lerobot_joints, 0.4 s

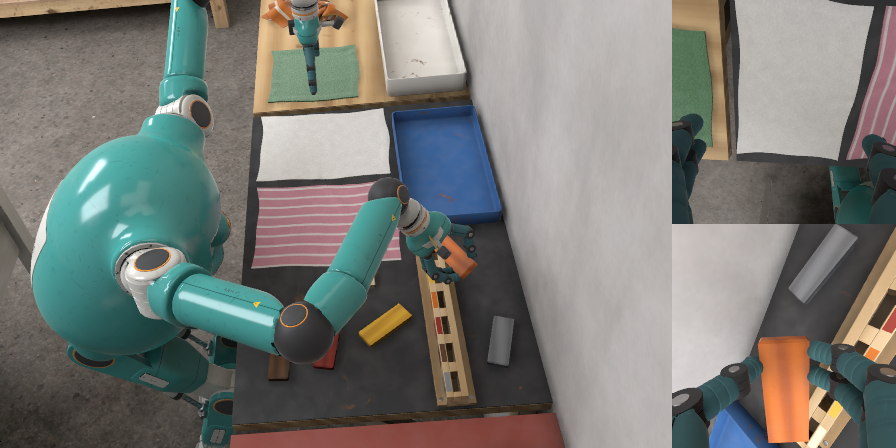R joints 124 68 -78 104 71 -77 -137, 646 -163 131, 58 -2 -82, -74 -43 -51, 35, tips 0 -25 145, 12 26 146, -12 26 146. L joints 61 123 -8 110 -55 100 -60, 381 393 217, 0 0 -100, 0 -100 0, 126, tips 0 75 145, 12 -74 147, -12 -74 147. Torso joints 334. Base. Camera 447 -1011 1201, -3 67 -74, 100 -5 -8
{"right_j1.pos": 124.2, "right_j2.pos": 67.5, "right_j3.pos": -78.0, "right_j4.pos": 104.0, "right_j5.pos": 70.6, "right_j6.pos": -77.5, "right_j7.pos": -136.9, "right_grip.pos": 27, "right_thumb_x.pos": 0.0, "right_thumb_y.pos": -25.4, "right_thumb_z.pos": 145.2, "right_index_x.pos": 11.5, "right_index_y.pos": 26.3, "right_index_z.pos": 146.3, "right_middle_x.pos": -11.5, "right_middle_y.pos": 26.2, "right_middle_z.pos": 146.2, "left_j1.pos": 60.6, "left_j2.pos": 122.7, "left_j3.pos": -7.7, "left_j4.pos": 110.2, "left_j5.pos": -54.7, "left_j6.pos": 100.1, "left_j7.pos": -59.9, "left_grip.pos": 100, "left_thumb_x.pos": 0.0, "left_thumb_y.pos": 75.1, "left_thumb_z.pos": 145.5, "left_index_x.pos": 11.5, "left_index_y.pos": -74.1, "left_index_z.pos": 146.5, "left_middle_x.pos": -11.5, "left_middle_y.pos": -74.1, "left_middle_z.pos": 146.5, "t1.pos": 334.4, "forward.pos": 0.0, "left.pos": 0.0, "turn_left.pos": 0.0}

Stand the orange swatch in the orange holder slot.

{"right_j1.pos": 125.2, "right_j2.pos": 75.0, "right_j3.pos": -85.2, "right_j4.pos": 125.1, "right_j5.pos": 43.8, "right_j6.pos": -75.7, "right_j7.pos": -143.0, "right_grip.pos": 16, "right_thumb_x.pos": 0.0, "right_thumb_y.pos": -9.3, "right_thumb_z.pos": 140.2, "right_index_x.pos": 11.5, "right_index_y.pos": 13.3, "right_index_z.pos": 143.0, "right_middle_x.pos": -11.5, "right_middle_y.pos": 14.1, "right_middle_z.pos": 143.0, "left_j1.pos": 60.5, "left_j2.pos": 122.9, "left_j3.pos": -7.2, "left_j4.pos": 109.9, "left_j5.pos": -54.5, "left_j6.pos": 100.4, "left_j7.pos": -59.9, "left_grip.pos": 100, "left_thumb_x.pos": 0.0, "left_thumb_y.pos": 75.1, "left_thumb_z.pos": 145.5, "left_index_x.pos": 11.5, "left_index_y.pos": -74.1, "left_index_z.pos": 146.5, "left_middle_x.pos": -11.5, "left_middle_y.pos": -74.1, "left_middle_z.pos": 146.5, "t1.pos": 332.2, "forward.pos": 0.0, "left.pos": 0.0, "turn_left.pos": 0.0}
